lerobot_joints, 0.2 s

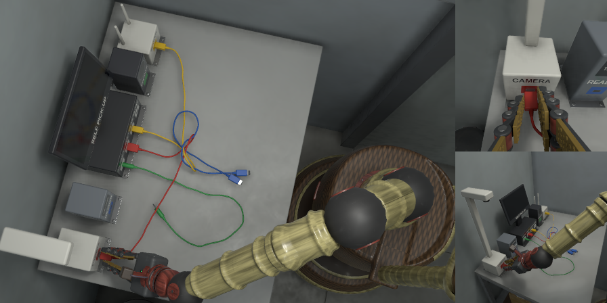R joints -43 19 15 96 105 -32 94, 667 392 66, 76 0 -65, 10 -99 13, 20. Torso joints 23. Camera 393 317 1491, 6 -19 -98, -94 -33 0
{"j1.pos": -42.6, "j2.pos": 18.7, "j3.pos": 14.7, "j4.pos": 96.3, "j5.pos": 104.7, "j6.pos": -32.4, "j7.pos": 94.3, "grip.pos": 15, "t1.pos": 23.3}

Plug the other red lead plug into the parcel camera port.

{"j1.pos": -42.2, "j2.pos": 19.6, "j3.pos": 14.6, "j4.pos": 95.2, "j5.pos": 104.3, "j6.pos": -32.2, "j7.pos": 94.3, "grip.pos": 0, "t1.pos": 23.3}
